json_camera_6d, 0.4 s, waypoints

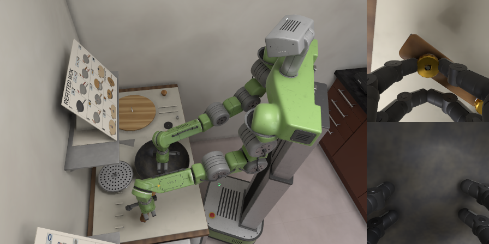R -115 244 1467, -4 63 77, -1 77 -63, 70, tips 18 -43 146, 18 43 146, -18 43 146, -18 -43 146. L -168 426 1229, -2 63 78, -37 -73 57, 17, tips 19 16 146, 18 -16 146, -18 -5 142, -18 5 142. Base. Camera 1327, 2 -63 -78
{"right": {"position": [-0.115, 0.244, 1.467], "rotation": [0.999, 0.033, 0.021, -0.012, 0.775, -0.632], "gripper": 0.070, "thumb": [0.018, -0.043, 0.146], "index": [0.018, 0.043, 0.146], "middle": [-0.018, 0.043, 0.146], "ring": [-0.018, -0.043, 0.146]}, "left": {"position": [-0.168, 0.426, 1.229], "rotation": [-0.927, 0.278, -0.252, -0.375, -0.729, 0.573], "gripper": 0.017, "thumb": [0.019, 0.016, 0.146], "index": [0.018, -0.016, 0.146], "middle": [-0.018, -0.005, 0.142], "ring": [-0.018, 0.005, 0.142]}, "base": [0.000, 0.000, 0.000]}

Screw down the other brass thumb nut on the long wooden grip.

{"right": {"position": [-0.111, 0.250, 1.479], "rotation": [1.000, 0.026, 0.004, -0.017, 0.778, -0.628], "gripper": 0.054, "thumb": [0.018, -0.043, 0.147], "index": [0.018, 0.037, 0.147], "middle": [-0.018, 0.044, 0.146], "ring": [-0.018, -0.036, 0.147]}, "left": {"position": [-0.168, 0.436, 1.221], "rotation": [-0.931, -0.297, 0.212, 0.364, -0.722, 0.588], "gripper": 0.002, "thumb": [0.019, -0.009, 0.133], "index": [0.018, 0.021, 0.124], "middle": [-0.018, 0.020, 0.126], "ring": [-0.018, -0.020, 0.127]}, "base": [0.000, -0.001, 0.000]}
